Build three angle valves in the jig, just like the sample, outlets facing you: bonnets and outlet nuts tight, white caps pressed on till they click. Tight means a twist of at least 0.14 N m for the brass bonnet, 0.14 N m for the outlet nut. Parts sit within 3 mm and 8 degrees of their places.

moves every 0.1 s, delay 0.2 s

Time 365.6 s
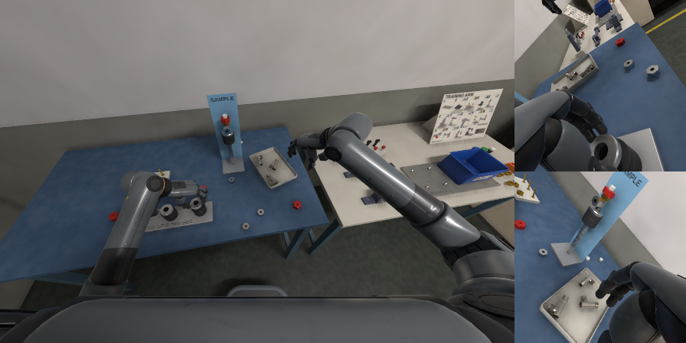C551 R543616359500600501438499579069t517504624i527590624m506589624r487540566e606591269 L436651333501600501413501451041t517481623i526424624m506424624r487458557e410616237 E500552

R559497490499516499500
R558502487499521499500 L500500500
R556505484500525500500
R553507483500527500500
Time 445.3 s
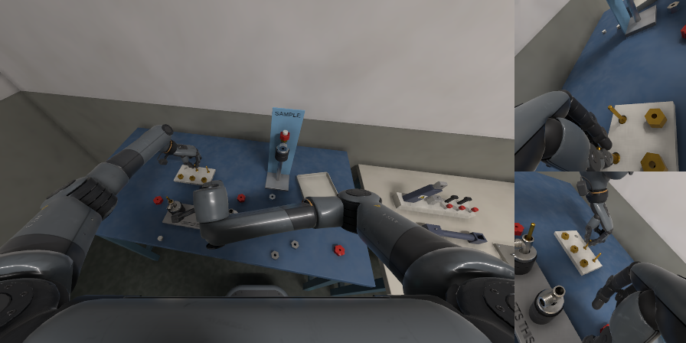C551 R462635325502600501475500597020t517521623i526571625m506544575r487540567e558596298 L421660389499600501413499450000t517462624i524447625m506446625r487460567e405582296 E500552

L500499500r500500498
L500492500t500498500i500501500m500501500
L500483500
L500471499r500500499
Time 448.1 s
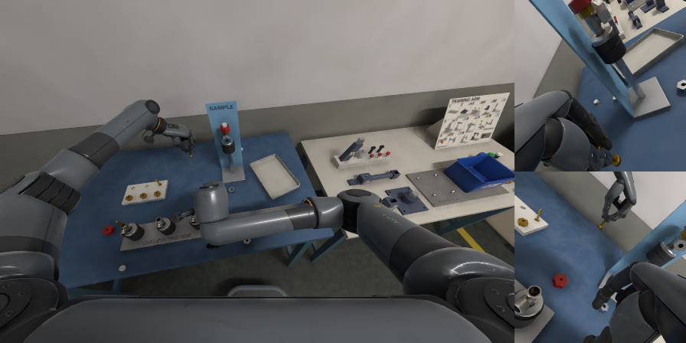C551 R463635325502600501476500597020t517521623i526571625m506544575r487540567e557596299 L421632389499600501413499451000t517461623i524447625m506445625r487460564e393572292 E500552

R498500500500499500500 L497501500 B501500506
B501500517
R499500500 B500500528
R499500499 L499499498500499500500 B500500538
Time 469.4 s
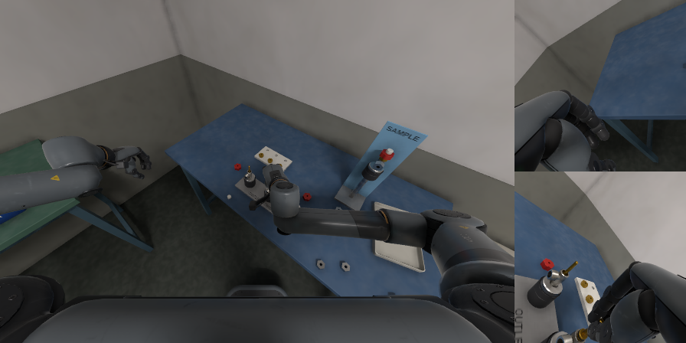C551 R512635348511594532482470594000t517537623i524551625m506553625r487540565e598591281 L397617347499600501499501400024t517474623i525433625m506433625r487460567e373528246 E500552

R501502502495500502500e502495502
R503501506490500505500
R504500509487500506500
R504501508486500506500
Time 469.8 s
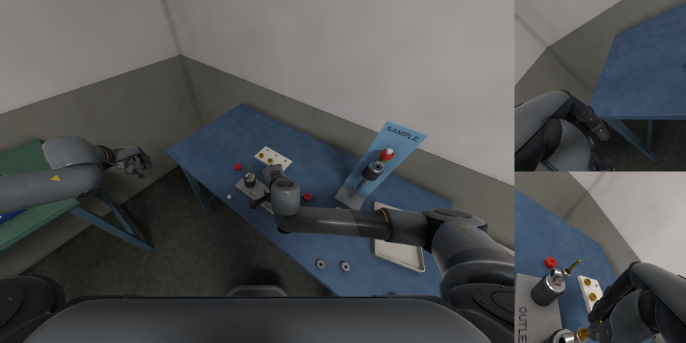C551 R513636348509596527483474595000t517537623i524551625m506553625r487540565e598590282 L397617347499600501499501400024t517474623i525433625m506433625r487460567e372528246 E500552

R502500505491500504500
R501499502497500502500
R500499500
hold
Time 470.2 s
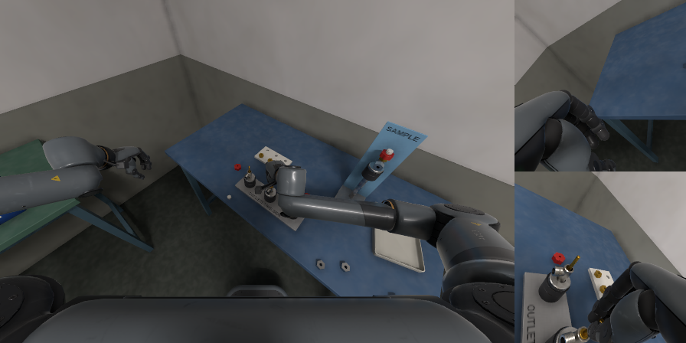C551 R513637350501599512485489598000t517537623i524551625m506553625r487540565e600587283 L397618347499600501499501400024t517474623i525433625m506433625r487460567e372528246 E500552

R500500500500500500500
R501502502498500501500
R502504503496500502500
R502504502
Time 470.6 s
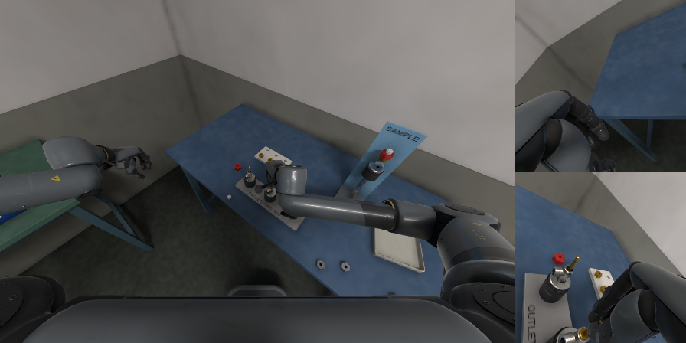C551 R514637351501599511485489598000t517537623i524551625m506553625r487540565e600587283 L397618347499600501499501400024t517474623i525433625m506433625r487460567e372528246 E500552

R500504501
hold
hold
R500500499
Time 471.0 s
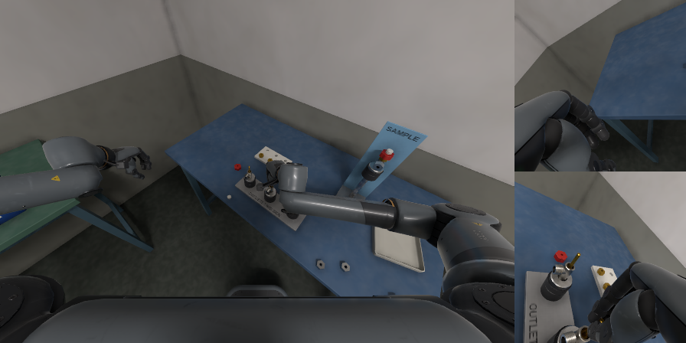C551 R514639352499600508485492599000t517537623i524551625m506553625r487540565e600587283 L397618347499600501499501400024t517474623i525433625m506433625r487460567e372528246 E500552

hold
Rr500500499
R500499500t500501500i500499500
Rt500499500i500501500m500501500r500500501
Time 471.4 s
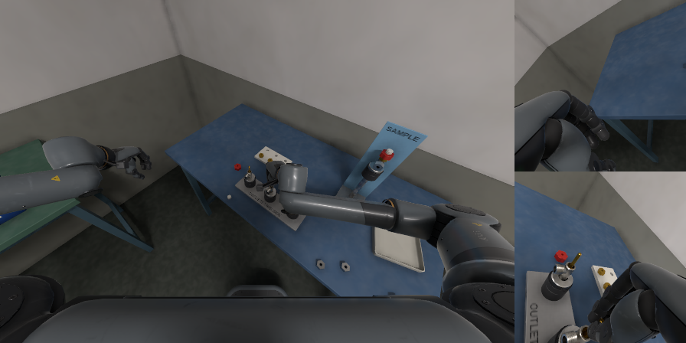C551 R514639351499600508485492599000t517537623i524551625m506553625r487540565e600587283 L397618347499600501499501400024t517474623i525433625m506433625r487460567e372528246 E500552

R500499500t500498500i500502500m500502500r500500501
Rt500498500i500505501m500503500
Rt500497500i500503500m500503500
Rt500494500i501507500m500507500
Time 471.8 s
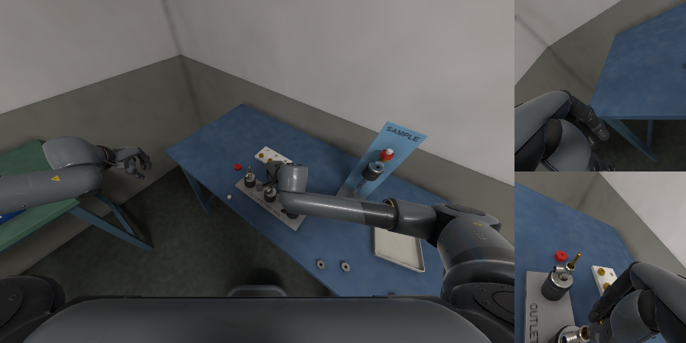C551 R514639351499600508485492599001t517536623i524552625m506555625r487540565e600587283 L397618347499600501499501400024t517474623i525433625m506433625r487460567e372528246 E500552

Rt500489500i501511499m500512500r500500501
Rt500484500i502517500m500516500
Rt500485500i502516500m500515500r500500501
Rt500491500i501512500
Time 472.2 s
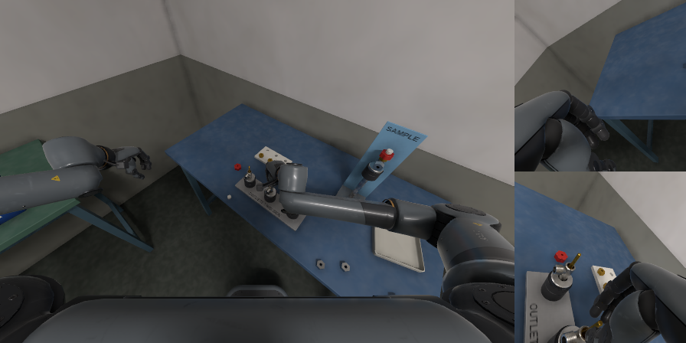C551 R514638351499600508485492599018t517528623i525561625m506564625r487540566e600587283 L397618347499600501499501400024t517474623i525433625m506433625r487460567e372528246 E500552

Rt500497500
hold
hold
hold
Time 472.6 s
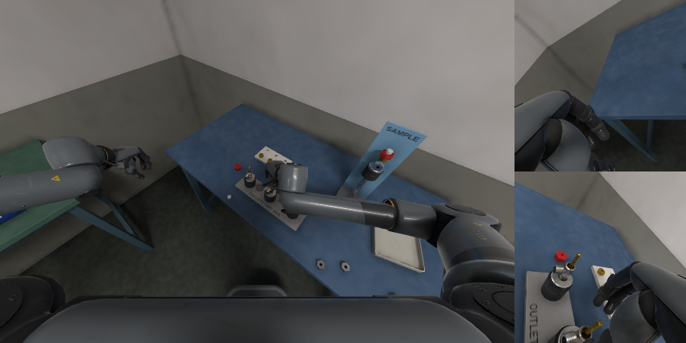C551 R514639351499600508485492599043t517517623i526576625m506576625r487540566e600587283 L397618347499600501499501400024t517474623i525433625m506433625r487460567e372528246 E500552

hold
R500499500
R500492499
R501484500499500500500e503491505
R504476506499501500500e504486508
R508470514499504500500
R513472528499507500500
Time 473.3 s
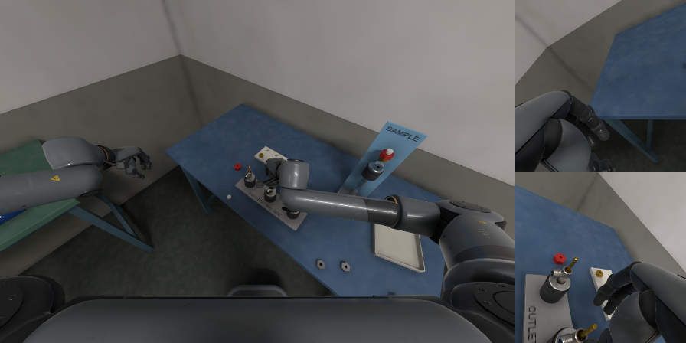C551 R514634352499600507485493599043t517517623i526576625m506576625r487540566e601585284 L397617347499600501499501400024t517474623i525433625m506433625r487460567e372528246 E500552

R519478542498510500500
R522488550497511499500
R523498553497512499500e487491517
R523510551498512500500
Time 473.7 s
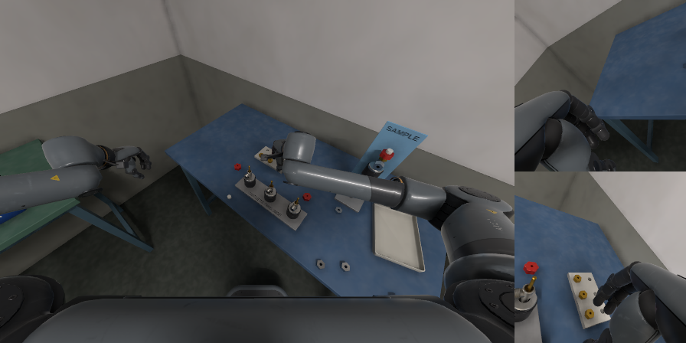C551 R521622366499600505497495600043t517517623i526576625m506576625r487540566e600579289 L397617347499600501499501400024t517474623i525433625m506433625r487460567e372528246 E500552

R521523546499511500500
R516538535499508499500
R511548524500506499500
R507548515501504499500e484515502
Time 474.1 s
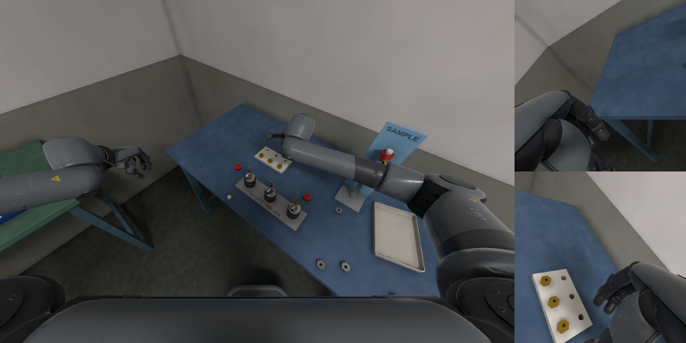C551 R531629386500600501514499599043t517517623i526576625m506576625r487540566e593578295 L397618347499600501499501400024t517474623i525433625m506433625r487460567e372528246 E500552

R505542510501502500500
R503532506501501500500
R501524501
R500514499
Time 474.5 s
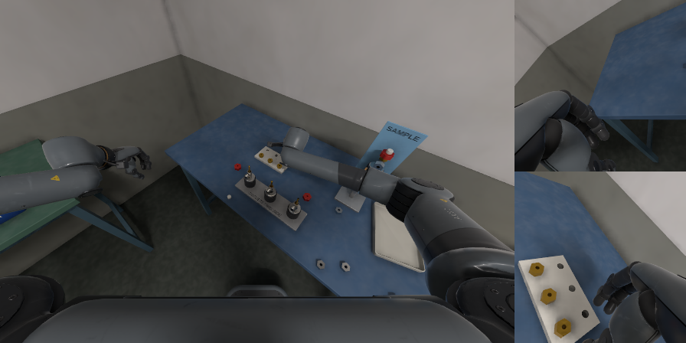C551 R534647393501600500519500598043t517517623i526576625m506576625r487540566e585584297 L397617347499600501499501400024t517474623i525433625m506433625r487460567e373528246 E500552

R500505499500500500500
hold
hold
R495507502
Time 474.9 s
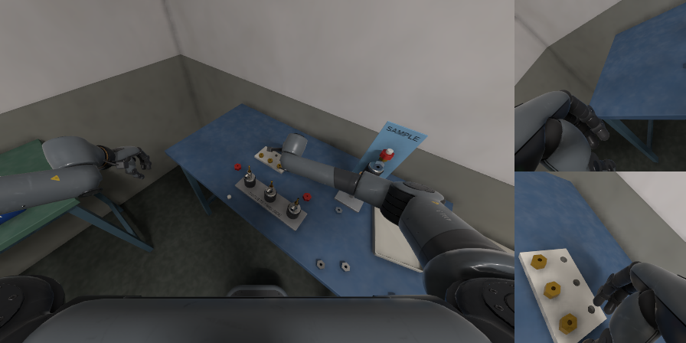C551 R534652393501600501520499598043t517517623i526576625m506576625r487540566e583587297 L397617347499600501499501400024t517474623i525433625m506433625r487460567e372528246 E500552

R490515503
R488520504
R489523504
R493522502
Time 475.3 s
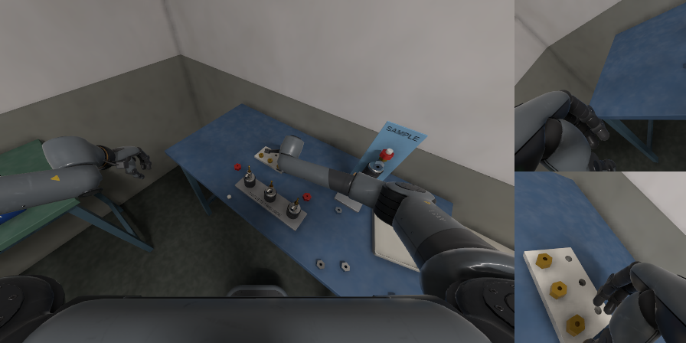C551 R532657394501600500520499598043t517517623i526576625m506576625r487540566e580588297 L397617347499600501499501400024t517474623i525433625m506433625r487460567e372528246 E500552

R497516500
R500508500
hold
hold
